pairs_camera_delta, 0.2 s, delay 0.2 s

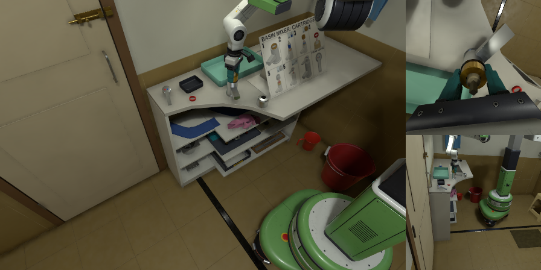R 148 -285 1120, 5 64 77, -52 67 -53, 47. Base. Camera 1587, -4 -64 -77

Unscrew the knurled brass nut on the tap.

position x=-1 y=-1 z=+0 rotation rx=-0.1 ry=-2.2 rz=-1.5 grip=+15 | base forward=+0 left=+0 turn_left=+0.0
